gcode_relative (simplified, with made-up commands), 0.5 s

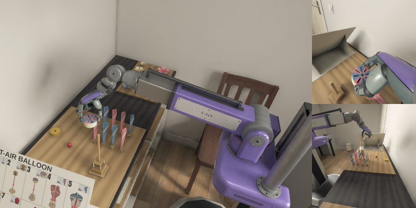R 711 150 274, -18 31 -93, 94 33 -7, 53, tips 15 12 122, 24 79 123, 6 80 123, -8 28 65, -17 31 57. Base. Camera 279 830 1026, 17 -76 -63, -94 -32 13

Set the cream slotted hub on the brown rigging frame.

G91 G1 X-60.5 Y46.1 Z13.5 A0.1 B-0.3 C-5.2 S38.4
